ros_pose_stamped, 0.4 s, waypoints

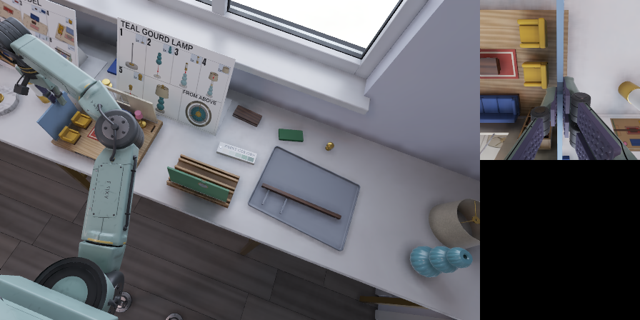R 671 439 135, 0 0 -100, 0 100 0, 5. Base. Camera 322 -220 911, 44 4 -90, 34 -93 12
pose: {position: {x: 0.6714, y: 0.4395, z: 0.1352}, orientation: {x: 0.002, y: -1.000, z: -0.002, w: 0.001}}
gripper: {position: 0.0052}
base: {forward: 0.0000, left: 0.0000, turn_left: 0.000}

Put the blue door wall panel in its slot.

pose: {position: {x: 0.6715, y: 0.4396, z: 0.1334}, orientation: {x: 0.002, y: -1.000, z: -0.001, w: 0.002}}
gripper: {position: 0.0202}
base: {forward: 0.0001, left: -0.0001, turn_left: 0.000}
